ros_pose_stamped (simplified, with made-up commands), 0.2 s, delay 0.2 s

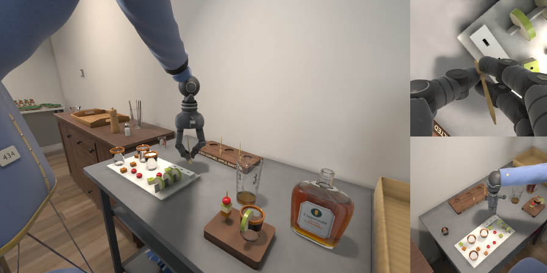R 699 -26 94, -1 0 -100, -99 17 1, 0, tips 0 -9 176, 15 9 178, -15 6 177. Base. Camera 529 -701 401, 31 90 -32, 95 -33 1
pose: {position: {x: 0.6991, y: -0.0262, z: 0.0937}, orientation: {x: 0.646, y: -0.763, z: -0.003, w: 0.000}}
gripper: {position: 0.0000}
thumb: {thumb_x: 0.0000, thumb_y: -0.0091, thumb_z: 0.1763}
index: {index_x: 0.0152, index_y: 0.0087, index_z: 0.1779}
middle: {middle_x: -0.0152, middle_y: 0.0060, middle_z: 0.1770}
base: {forward: 0.0000, left: 0.0000, turn_left: 0.000}

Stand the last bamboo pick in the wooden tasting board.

pose: {position: {x: 0.7536, y: 0.0593, z: 0.1031}, orientation: {x: 0.620, y: -0.784, z: -0.008, w: 0.019}}
thumb: {thumb_x: 0.0000, thumb_y: -0.0060, thumb_z: 0.1750}
index: {index_x: 0.0152, index_y: 0.0064, index_z: 0.1765}
middle: {middle_x: -0.0152, middle_y: 0.0052, middle_z: 0.1768}
base: {forward: 0.0000, left: 0.0000, turn_left: -0.001}
